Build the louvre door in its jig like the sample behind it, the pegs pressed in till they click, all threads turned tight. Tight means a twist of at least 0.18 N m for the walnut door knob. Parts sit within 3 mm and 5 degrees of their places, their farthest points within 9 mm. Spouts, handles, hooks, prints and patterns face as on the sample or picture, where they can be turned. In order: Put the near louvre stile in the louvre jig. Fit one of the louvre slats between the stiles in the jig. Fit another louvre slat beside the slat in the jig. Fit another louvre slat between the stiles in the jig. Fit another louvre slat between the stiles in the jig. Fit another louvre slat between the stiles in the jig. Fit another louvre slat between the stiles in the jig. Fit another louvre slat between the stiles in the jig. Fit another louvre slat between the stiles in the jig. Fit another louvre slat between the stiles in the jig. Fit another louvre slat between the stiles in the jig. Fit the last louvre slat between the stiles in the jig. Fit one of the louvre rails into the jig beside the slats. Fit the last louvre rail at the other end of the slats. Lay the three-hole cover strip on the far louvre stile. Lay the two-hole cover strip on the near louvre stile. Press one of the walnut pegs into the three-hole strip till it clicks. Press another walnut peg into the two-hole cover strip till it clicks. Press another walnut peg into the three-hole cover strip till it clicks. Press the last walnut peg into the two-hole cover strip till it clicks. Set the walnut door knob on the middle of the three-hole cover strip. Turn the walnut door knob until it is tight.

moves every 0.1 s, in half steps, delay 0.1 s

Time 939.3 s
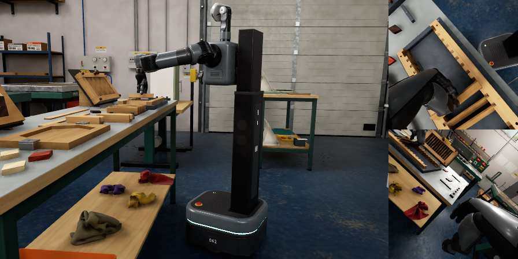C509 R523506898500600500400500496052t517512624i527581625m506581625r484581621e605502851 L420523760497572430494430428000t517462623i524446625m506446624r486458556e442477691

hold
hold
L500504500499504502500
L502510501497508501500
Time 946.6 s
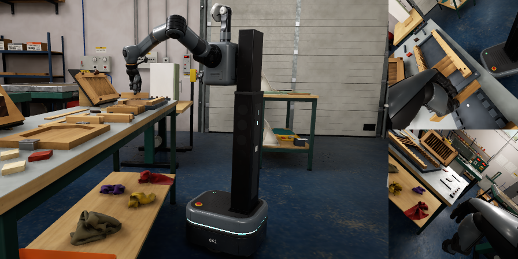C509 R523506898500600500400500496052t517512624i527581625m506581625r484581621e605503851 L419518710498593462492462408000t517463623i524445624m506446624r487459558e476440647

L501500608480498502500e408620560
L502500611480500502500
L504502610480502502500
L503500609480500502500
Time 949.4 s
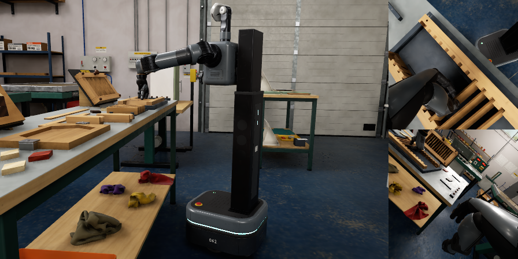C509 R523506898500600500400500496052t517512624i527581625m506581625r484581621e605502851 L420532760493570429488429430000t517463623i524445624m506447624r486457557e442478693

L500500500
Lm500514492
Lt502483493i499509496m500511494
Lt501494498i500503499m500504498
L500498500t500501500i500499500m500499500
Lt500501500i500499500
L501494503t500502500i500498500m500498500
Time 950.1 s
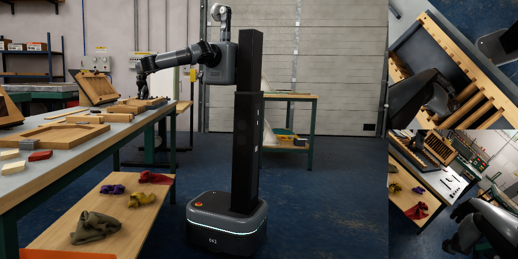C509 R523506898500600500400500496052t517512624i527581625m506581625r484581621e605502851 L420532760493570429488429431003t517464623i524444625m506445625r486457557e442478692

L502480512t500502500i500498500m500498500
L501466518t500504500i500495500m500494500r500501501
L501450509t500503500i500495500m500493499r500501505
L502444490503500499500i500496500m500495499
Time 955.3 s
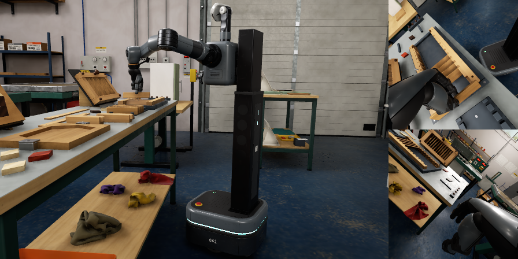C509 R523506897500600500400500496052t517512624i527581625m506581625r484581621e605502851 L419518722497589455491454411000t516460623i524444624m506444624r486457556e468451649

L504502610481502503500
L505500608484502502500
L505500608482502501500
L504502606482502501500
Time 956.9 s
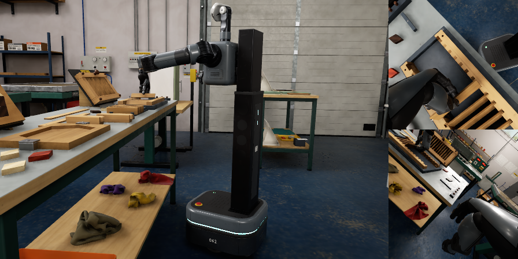C509 R523506898500600500400500496052t517512624i527581625m506581625r484581621e605502851 L421523773494571430491430429000t516460623i524444624m506444624r486457556e440477704

L500510500496502505500
L502512501
L502512501
L500512496
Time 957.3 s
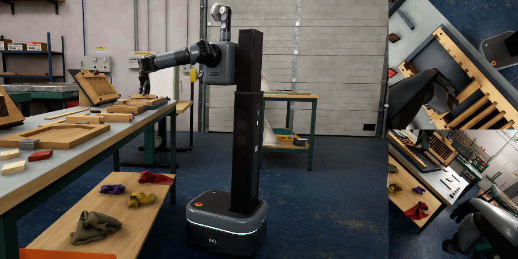C509 R523506898500600500400500496052t517512624i527581625m506581625r484581621e605502851 L421525773492570429492428431000t516460623i524444624m506444624r486457556e440478705

L499510491
L499518482
L499524476
L498526473
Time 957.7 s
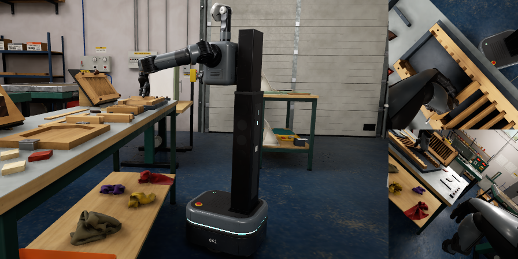C509 R523506898500600500400500496052t517512624i527581625m506581625r484581621e605502851 L421529770492570429492428431000t516461623i524444624m506444624r486457556e441479703

L497524475
L498514484
hold
L501502498
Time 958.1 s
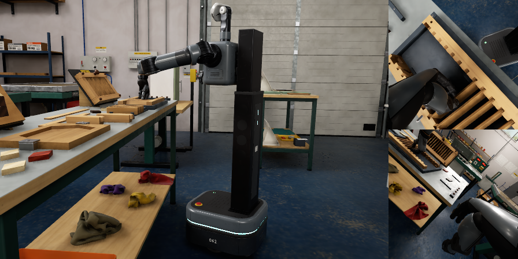C509 R523506898500600500400500496052t517512624i527581625m506581625r484581621e605502851 L420532766492570429492428431000t516460623i524444624m506444624r486457556e442480698

hold
Lt504481493i499511496m500510495
Lt501494498i500504499m500503499
L500500500t500501500i500499500m500499500
Lt500501500i500499500
L499496502t500501500i500498500m500498500
L502482510t500502500i500498500m500498500
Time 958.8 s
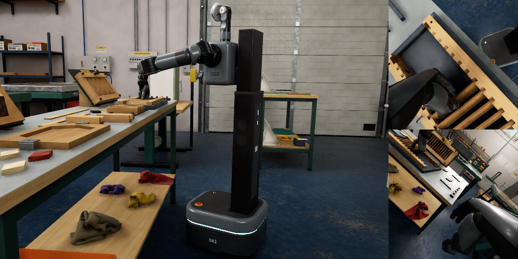C509 R523506898500600500400500496052t517512624i527581625m506581625r484581621e605502851 L420532767492570429492428431004t516463624i524442625m506443625r486457556e442480699

L503466519t500506500i501495500m500495500r500501502e495482513
L502450510502500501500i501494500m500495500r500501505e492474508
L500442489i500496500m500497500r500502507e493460484
L499456456509500499500i500499500r500502506e500454444
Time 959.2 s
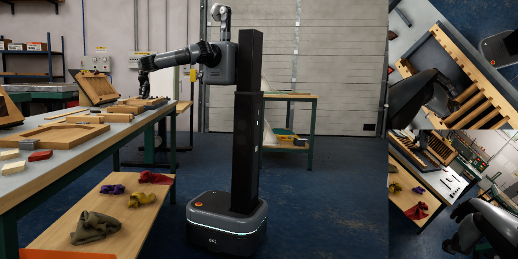C509 R523506898500600500400500496052t517512624i527581625m506581625r484581621e605502851 L421524769492570429492429430014t516468624i525437625m506438625r487459559e441477700

L496476425513500499500t501500500i500502500m500501500r500501505
L496492401516498498500r500500504
L496500390519498497500
L498502389519498497500
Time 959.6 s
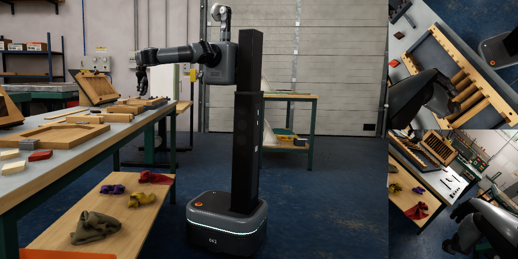C509 R523506898500600500400500496052t517512624i527581625m506581625r484581621e605502851 L420520752492577437492436423014t517469624i525438625m506438625r487460566e443470683

L498502389519498497500
L496502388519498497500
L496502388518498499500
L496502388518498499500
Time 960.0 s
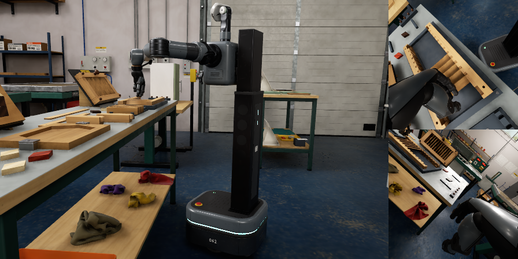C509 R523506898500600500400500496052t517512624i527581625m506581625r484581621e605502851 L419521728494586449492449415014t517468624i525438625m506438625r487460567e458460657

L496502388519498497500
L496502388519498497500
L495502387518498499500
L495502387518498499500
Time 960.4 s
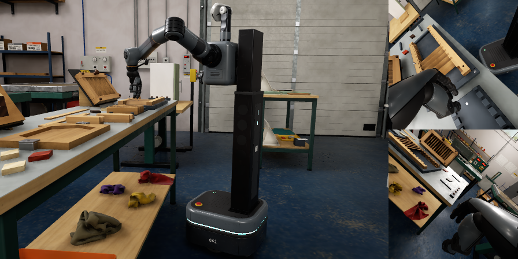C509 R523506898500600500400500496052t517512624i527581625m506581625r484581621e605502851 L419521704496592461492461408014t517468624i525438625m506438625r487460567e477439647

L495502392519498497500e546458499
L495502403517500496500
L498504417514500497500
L499518439509500499500
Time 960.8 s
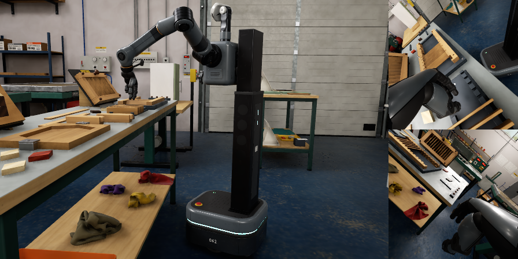C509 R523506898500600500400500496052t517512624i527581625m506581625r484581621e605502851 L418522682498597474493474404014t517468624i525438625m506438625r487460567e487428647

L500530463504500500500
L499538482
L498538495
L500532500500500500500
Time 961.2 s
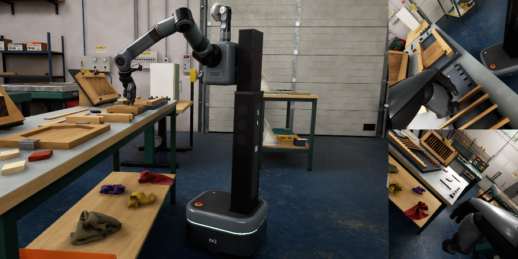C509 R523506898500600500400500496052t517512624i527581625m506581625r484581621e605502851 L418528675498597478493478403014t517468624i525438625m506438625r487460567e487429646

L502524501
hold
L500502500
hold
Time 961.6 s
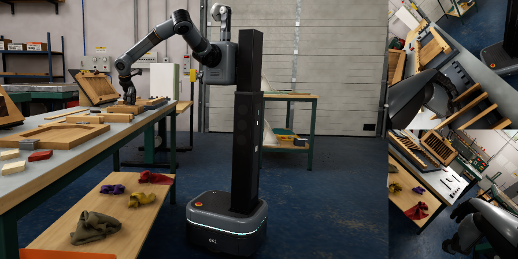C509 R523506898500600500400500496052t517512624i527581625m506581625r484581621e605502851 L418533675498597478493478403014t517468624i525438625m506438625r487460567e485432646

hold
Lt500494500i500505500m500506500
hold
Li499505500m500506500
Lt500496500i499506500m500506500
Lt500500499i499505500m500501500
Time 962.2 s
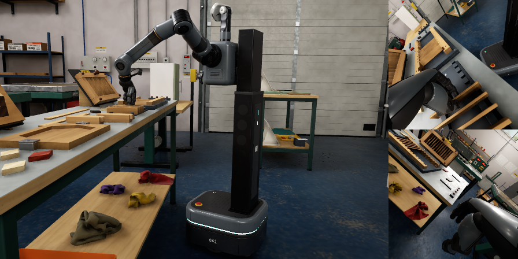C509 R523506898500600500400500496052t517512624i527581625m506581625r484581621e605502851 L418533675498597478493478403005t517464624i524442625m506443625r487460567e485432646

Lt500497499i500503500m500502499
Lt501487496i500504498m500506497r500500499
Lt502477492i499508496m500510495r500500497
Lt504472488i499512494m500513493
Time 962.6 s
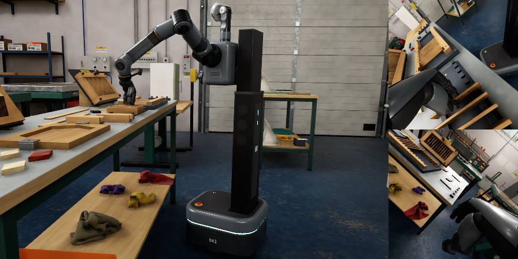C509 R523506898500600500400500496052t517512624i527581625m506581625r484581621e605502851 L418533675498597478493478403003t517464624i524445625m506445625r487460566e485432646

Lr500500497
L500492500i499513495m500514493r500500497
L500480500
L502462501r500500497
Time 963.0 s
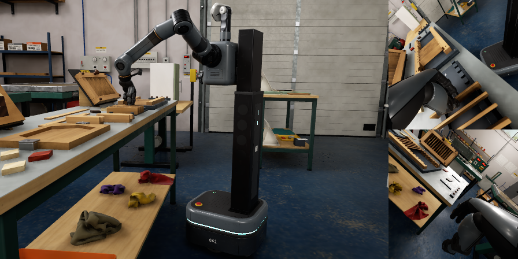C509 R523506898500600500400500496052t517512624i527581625m506581625r484581621e605502851 L418532675498598478493478403000t516462623i524445624m506445625r487460563e485431646

L502446501
L501444513498500499500t504475489r500500497
L503454536494500500500
L502470564489500500500
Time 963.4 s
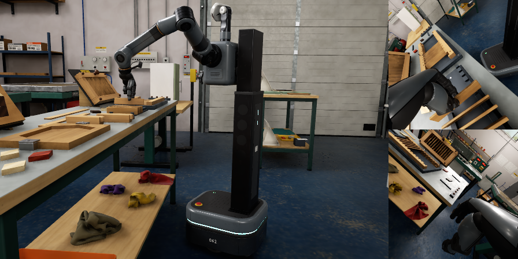C509 R523506898500600500400500496052t517512624i527581625m506581625r484581621e605502851 L418522676498597477493477403000t517461623i524444625m506445625r487460560e489428647

L503486588487502501500i499514493r500499498
L503496603485502500500
L503500607485500500500
L503502607484500502500r500498499
